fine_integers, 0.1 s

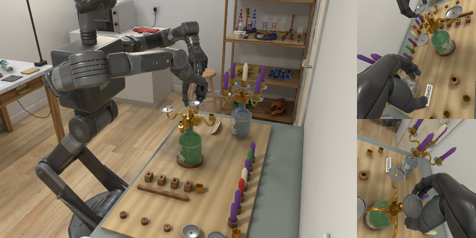R 466 -16 1062, 0 0 -100, 50 87 0, 49, tips 15 12 124, 24 75 126, 7 76 125, -10 42 56, -22 42 51. L 380 258 1056, 0 0 -100, -64 76 0, 47, tips 14 -16 124, 24 -78 125, 6 -77 125, -10 -40 66, -21 -39 60. Base. Camera 805 -1046 1571, -32 82 -48, 93 36 -2
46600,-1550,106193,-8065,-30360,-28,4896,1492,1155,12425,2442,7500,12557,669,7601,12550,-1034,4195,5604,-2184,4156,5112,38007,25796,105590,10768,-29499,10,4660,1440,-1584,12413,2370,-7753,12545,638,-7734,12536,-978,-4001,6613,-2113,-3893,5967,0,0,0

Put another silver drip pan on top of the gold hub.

46379,-1422,105992,-8065,-30357,-46,3433,1584,2460,12312,2357,6814,12457,651,7051,12426,-1056,4221,5578,-2129,4111,5195,38006,25809,105590,10769,-29505,6,4640,1447,-1595,12413,2402,-7797,12540,591,-7784,12538,-1004,-4066,6560,-2088,-3886,5972,-1,0,-2
